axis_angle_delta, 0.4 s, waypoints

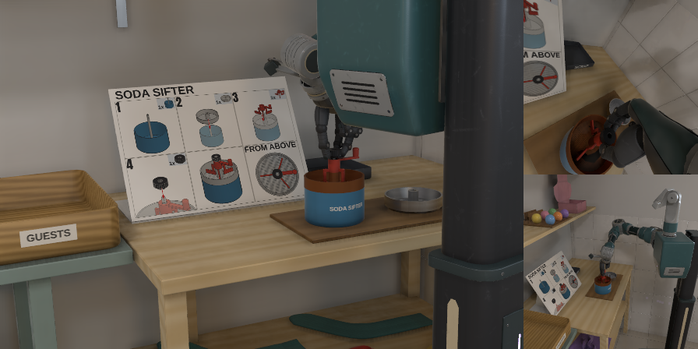R 423 -206 151, 0 0 -100, 16 -99 0, 25, tips 15 23 124, 24 62 125, 7 63 126, -10 40 66, -22 39 60. Base. Camera -696 827 466, 78 -59 -23, -61 -79 -3

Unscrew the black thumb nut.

position: 0.0 0.1 0.0; rotation: 0.00 0.00 1.00 28.7; gripper: 0.7; thumb: 0.1 1.3 -0.2; index: -0.1 -0.5 -0.1; middle: 0.0 -0.7 -0.2; ring: 0.0 0.0 -0.3; little: 0.1 0.1 -0.3
base: 0.0 0.0 0.0
